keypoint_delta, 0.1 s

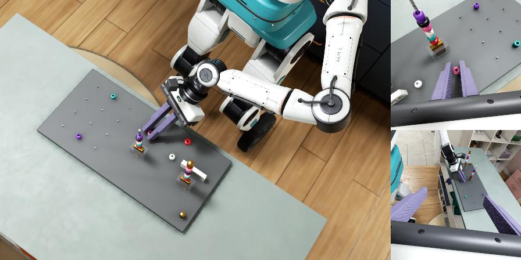R -135 957 955, 43 57 -70, -81 -10 -58, 128. L 20 1312 557, -55 78 -31, -49 0 87, 17. Camera 1344, 10 91 39, 99 -11 0

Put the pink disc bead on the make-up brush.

R500500500 L500496500505500491496500508
